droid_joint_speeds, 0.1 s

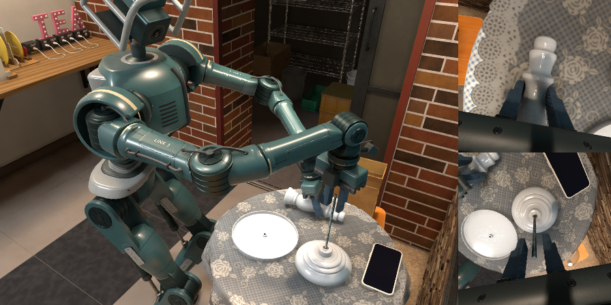R joints 88 22 -77 58 -98 100 -20, 596 -167 973, 0 0 -100, 83 -56 0, 24. L joints 74 15 -95 71 -116 63 48, 575 35 780, 30 -8 -95, -26 -97 0, 33. Torso joints 363. Base. Camera 542 -892 1562, -23 81 -54, 96 27 -1

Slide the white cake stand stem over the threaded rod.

[0.16, -0.04, 0.04, -0.08, 0.06, 0.16, -0.03, 0.79, 0.07, -0.09, 0.06, -0.17, 0.11, 0.06, -0.14, 0.78, 0.001, 0.000, 0.000, 0.00]
